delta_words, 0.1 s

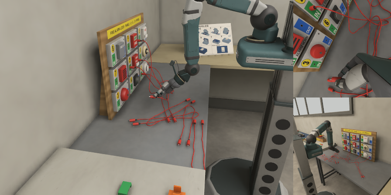R 23 527 1066, -78 29 -56, -21 72 67, 1, tips 15 36 124, 16 58 126, 6 45 64. Base. Camera 1442, -2 45 89, 100 4 0

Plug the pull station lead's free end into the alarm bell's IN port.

R down 3 near 16 tipnear 9 cw 6 tipright 4 close 1t501514496i502487496m500500500 B500500500
